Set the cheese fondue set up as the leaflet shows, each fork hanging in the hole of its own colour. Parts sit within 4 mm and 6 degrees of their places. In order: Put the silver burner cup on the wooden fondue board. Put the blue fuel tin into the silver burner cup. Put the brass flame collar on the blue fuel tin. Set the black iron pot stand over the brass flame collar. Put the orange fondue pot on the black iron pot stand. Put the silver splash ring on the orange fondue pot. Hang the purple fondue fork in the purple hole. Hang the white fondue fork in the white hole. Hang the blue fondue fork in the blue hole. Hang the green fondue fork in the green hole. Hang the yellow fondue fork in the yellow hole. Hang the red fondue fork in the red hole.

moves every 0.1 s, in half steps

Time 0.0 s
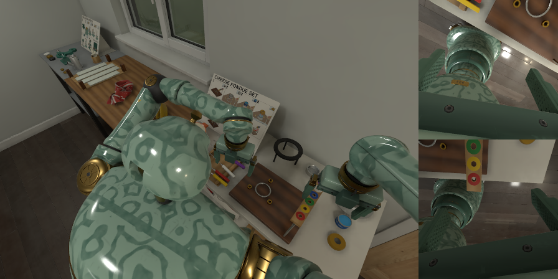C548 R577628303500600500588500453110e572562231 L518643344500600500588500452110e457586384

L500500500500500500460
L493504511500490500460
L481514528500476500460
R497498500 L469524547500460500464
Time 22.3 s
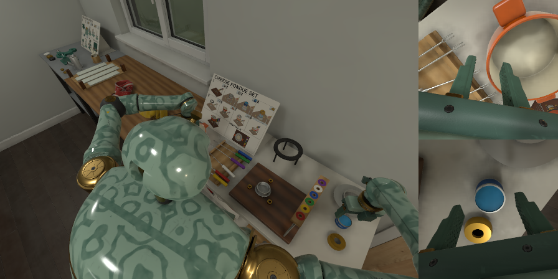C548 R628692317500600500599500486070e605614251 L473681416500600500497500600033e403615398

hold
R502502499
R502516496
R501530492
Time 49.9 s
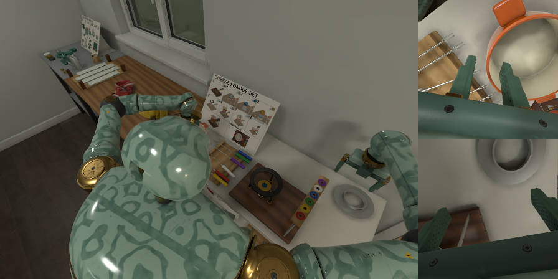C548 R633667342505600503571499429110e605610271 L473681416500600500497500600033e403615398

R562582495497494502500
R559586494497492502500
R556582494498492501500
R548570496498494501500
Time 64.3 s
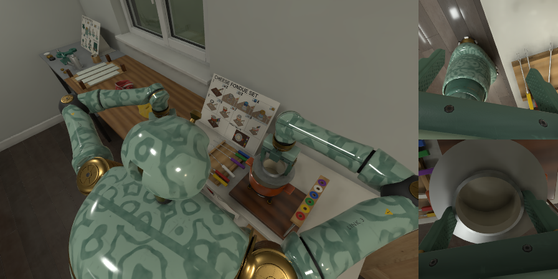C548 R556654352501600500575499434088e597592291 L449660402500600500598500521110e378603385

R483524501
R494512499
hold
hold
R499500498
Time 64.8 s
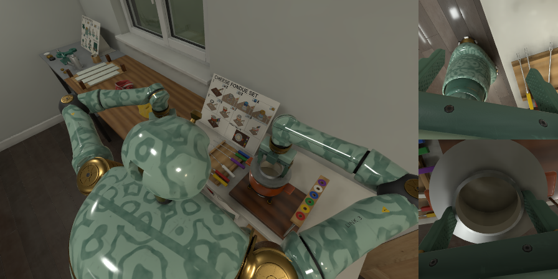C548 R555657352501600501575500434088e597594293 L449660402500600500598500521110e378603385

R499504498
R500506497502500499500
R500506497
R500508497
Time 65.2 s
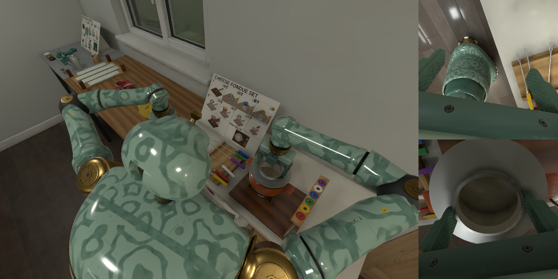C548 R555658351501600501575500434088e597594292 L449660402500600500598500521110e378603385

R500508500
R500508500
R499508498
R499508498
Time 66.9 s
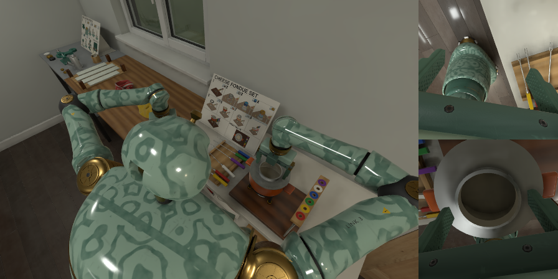C548 R555656351501600502575501434099e597594292 L449660402500600500598500521110e378603385

R500452497499500498460
R500458497499500498460
R500468500499500498462
R500478500
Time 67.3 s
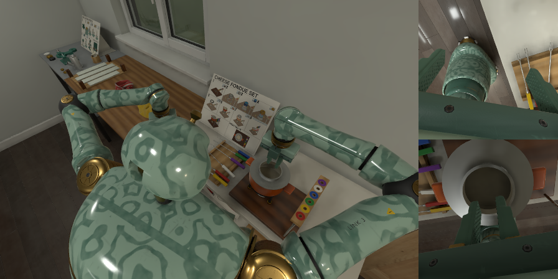C548 R555648351502600501575500434022e596589291 L449660402500600500598500521110e378603385

R499488498
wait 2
R500500500
hold
B499504500
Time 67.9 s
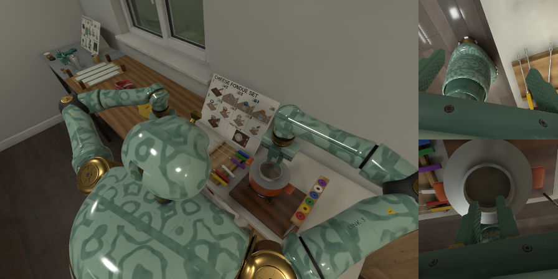C548 R555647351502600501575499434022e595588291 L449660402500600500598500521110e378603385

B497510501
B495517501
B492524502
B490530503
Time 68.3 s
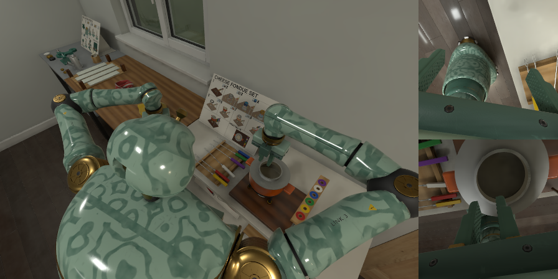C548 R546648353502600501576500435022e588588293 L439660404500600500598500521110e370603386

B489536503
B488541503
B486545504
B485547504
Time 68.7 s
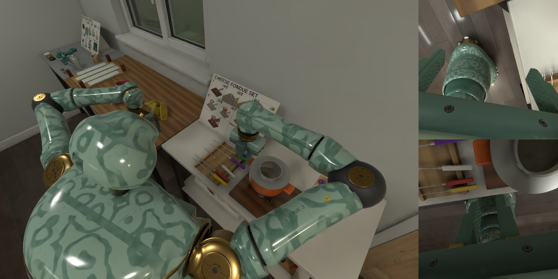C548 R526648358502600501576499436022e571588297 L419660407500600500597500523110e351603388

B485549504
B485549504
B485549504
B485547504
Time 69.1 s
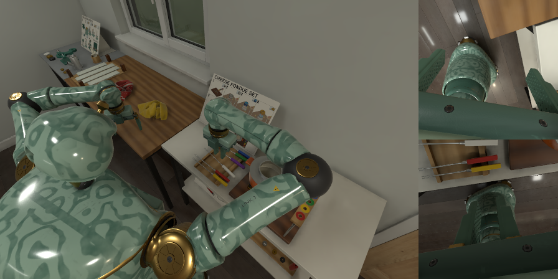C548 R504647363502600501577499436022e549588303 L396660411500600500597500524110e328603391

B486545504
B487541503
B489535503
B491530502
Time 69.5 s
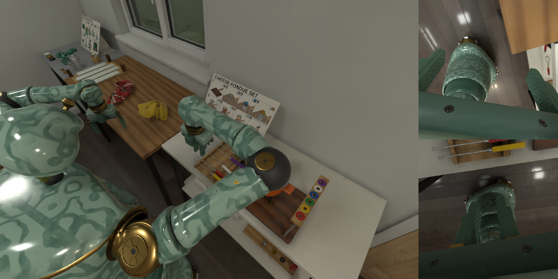C548 R485647366502600501578499437022e530588307 L377660413501600500597500525110e309603393

B493524502
B495517501
B497509501
hold
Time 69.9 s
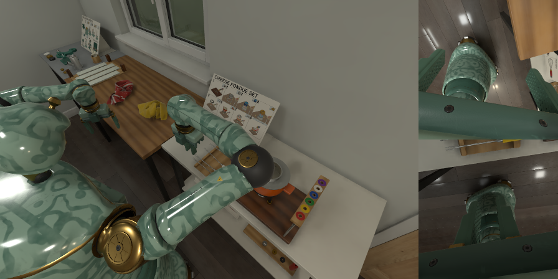C548 R479647367502600501578499438022e522588309 L370660414501600500597500525110e301603394

hold
hold
hold
hold
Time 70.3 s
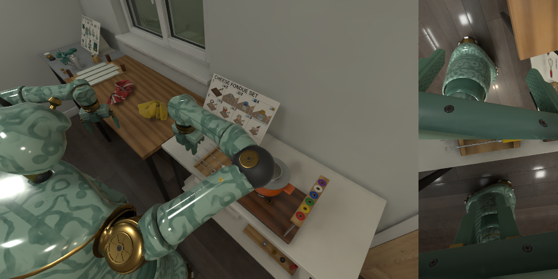C548 R479647367502600501578499438022e522588309 L371660414500600500597500525110e301603394

R500510500e500504503 L500510500e501520504
R501528502e501514504 L500528500e500548510
R501544502498500501500e504526505 L500544500498500501500e499568513
R501550502e505534506 L501550502e499574513
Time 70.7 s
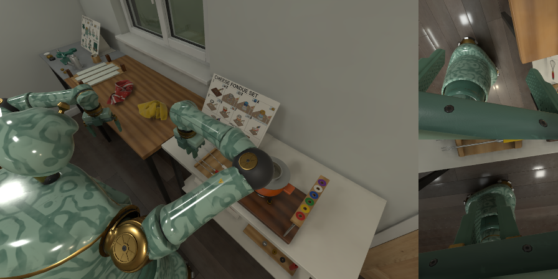C548 R479655368501600500578499438022e522591309 L371667414500600499597500525110e301612395

R500548500e507536507 L500548500e498572511
R499538496e506530505 L499538498e496560508
R498524497502500499500e503520500 L499524498502500499500e497548507
R498510497e500512497 L498510497e497540507
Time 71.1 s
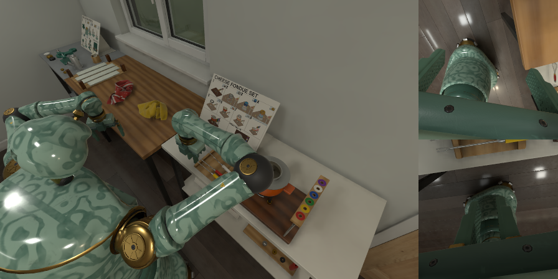C548 R479662367502600501578499438022e524598310 L371675414500600499597500525110e300625398

hold
hold
L500498497
hold
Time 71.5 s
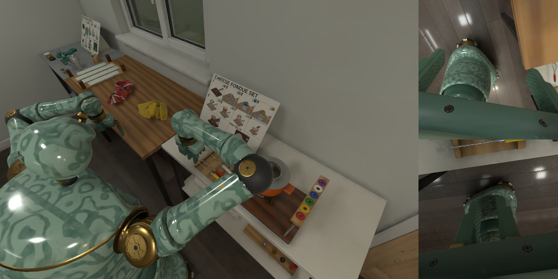C548 R479662367502600501578499438022e523598310 L371674414500600500597500525110e300628398

E499499
R500500500 E493483
E481455
E467424
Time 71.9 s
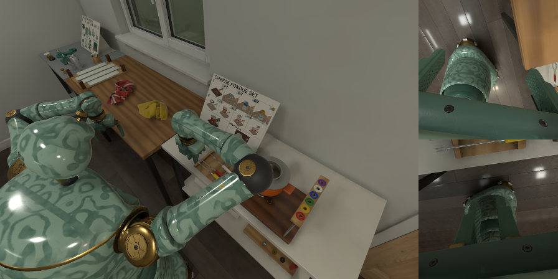C548 R479662367502600501578499438022e523598310 L371675414500600499597500525110e300628398

E459405
E459405
E469428
hold
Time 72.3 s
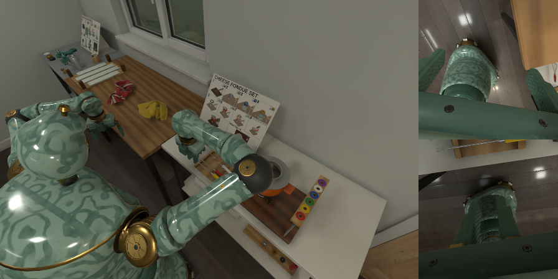C548 R479662367502600501578499438022e523598310 L371675414500600499597500525110e300628398

hold
hold
hold
hold
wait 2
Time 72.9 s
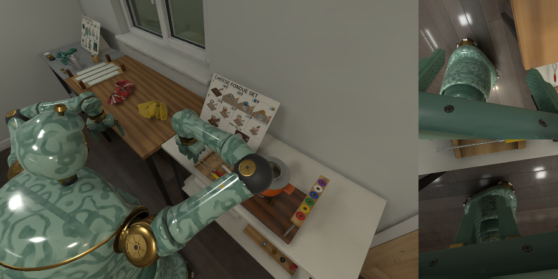C548 R479662367502600501578499438022e523598310 L371675414500600499597500525110e300628398

R516508506500486503503
R536518513498472506500
R555526519496458510500
R565532523496450510500
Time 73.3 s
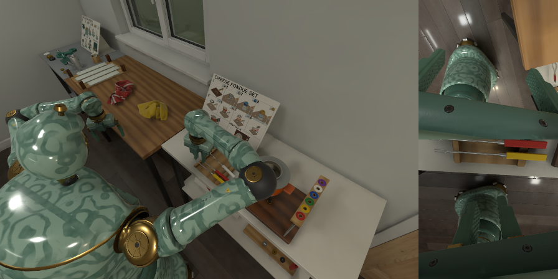C548 R488666371496600498591503458025e527605309 L371675414500600499597500525110e300628398

R567534524496446510500
R568534526496446510500
R571534526496446510500
R571534526496444510500
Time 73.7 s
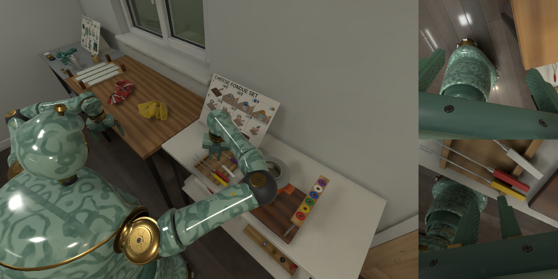C548 R503674376489599492599511497025e530616311 L371675414500600500597500525110e300628398

R569534524496444510500
R569534524496446510500
R571534526496446510500
R571534526496444510500
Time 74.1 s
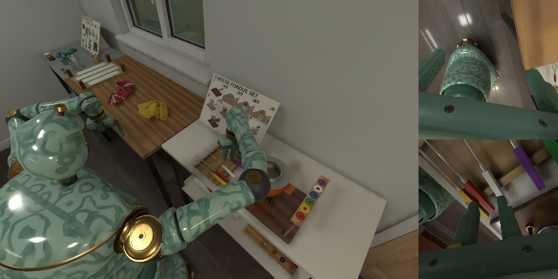C548 R518682382485597482591521536025e529624317 L371675414500600500597500525110e300628398

R572534527498444509500
R571532526498448509500
R559526521498456506500
R544522517499466504500
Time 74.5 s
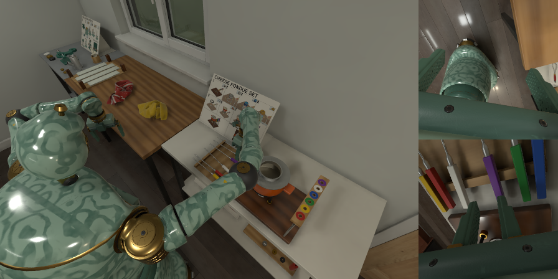C548 R532689386485595474571529564025e523631329 L371675414500600500597500525110e300628398

R526522510499478501500
R512520505
R503512503
R499502501501498499500
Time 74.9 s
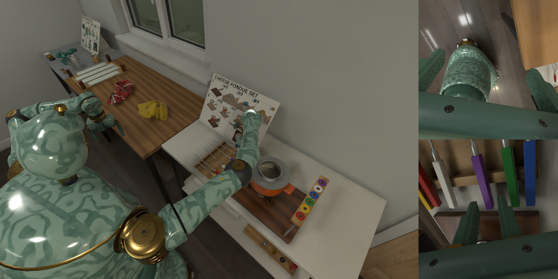C548 R534692387486595473566529569025e520635333 L371675414500600499597500525110e300628398

hold
R500498500
R501500499
R498510496
R495520490
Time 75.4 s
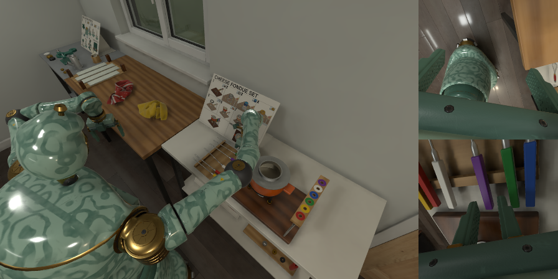C548 R534693387486595473566529569025e520635333 L371675414500600499597500525110e300628398

R494534486
R494540486
R494534489
R495520493
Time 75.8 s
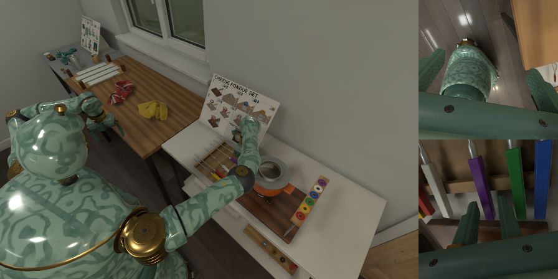C548 R533701385486595473566529569025e522639330 L371675414500600499597500525110e300628398

R498510496
R500506497
hold
hold
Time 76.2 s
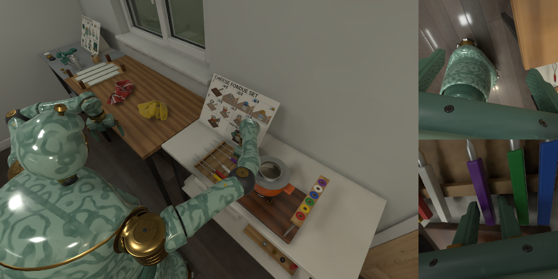C548 R533703384486595473566529569025e522640329 L371675414500600499597500525110e300628398

R499498499500500500475
hold
hold
hold
hold
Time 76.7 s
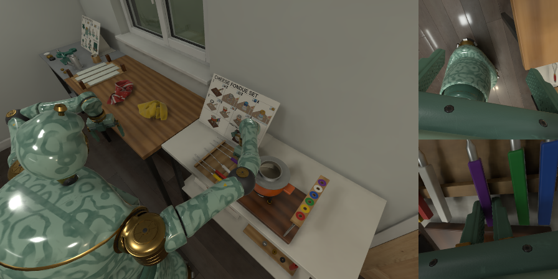C548 R533703384486595473566529569012e522640329 L371675414500600499597500525110e300628398

hold
R506464500
R513428501503498497500
R530398503514488491500e514442478
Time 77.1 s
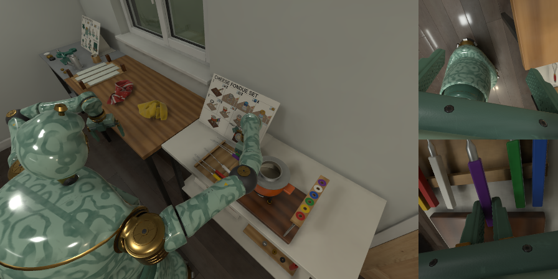C548 R535693384489596475565526571012e523636328 L371675414500600499597500525110e300628398

R544382505524478482500
R557374505532470473500
R565378502535466467500
R571378499533462463500
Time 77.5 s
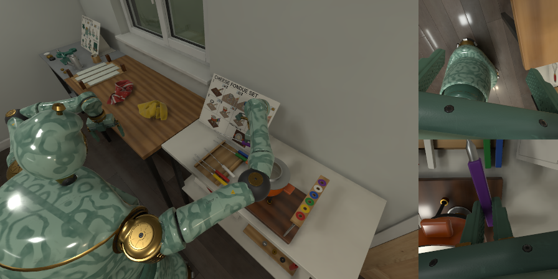C548 R548666386512599499549495587012e529624317 L371675414500600499597500525110e300627398

R575378494533460457500
R577378488533458451500
R580378483531456447500
R578384476529458440500
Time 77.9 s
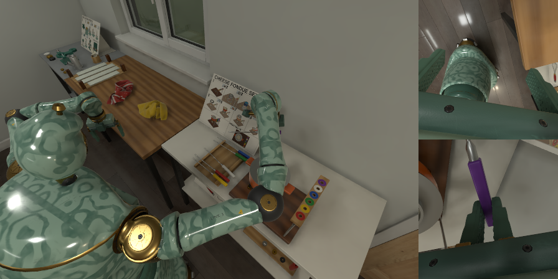C548 R565640383541586530511463592012e533621303 L371675414500600499597500525110e300627398

R573390469527458436500
R569396462524460433500
R562404454521464431500e504516396
R556414446517468427500
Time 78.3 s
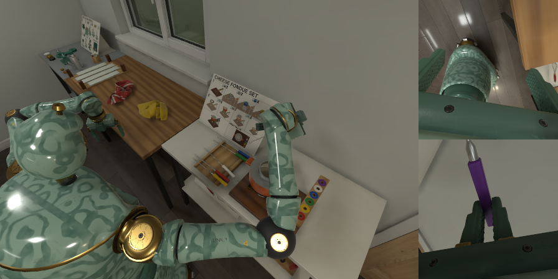C548 R580618375564552557465454581012e536625283 L371675414500600499597500525110e300627398

R549422439513472426500
R543434431510478423500
R538446421508482422500
R536462406501486423500
